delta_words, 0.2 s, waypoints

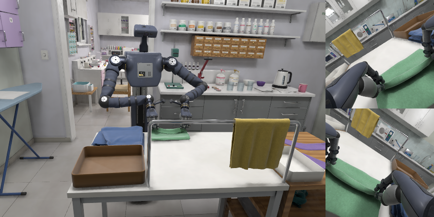R -22 555 1289, 17 96 -24, 14 -26 -95, 0, tips 16 38 125, 23 52 126, 5 55 125, -13 47 122, -28 49 109. L 155 555 1309, -11 95 -28, -11 27 96, 0, tips 15 -38 124, 21 -52 126, 4 -52 124, -13 -47 122, -28 -49 110. Base. Camera 614, 1 31 95, 100 -4 0

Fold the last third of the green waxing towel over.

R left 2 down 11 away 10 tipaway 1 close 1t503533484i496478490m500492496r500500500 L left 2 down 12 away 10 tipaway 2t504468485i497520491m501507497r500500500l500500500 B500500500
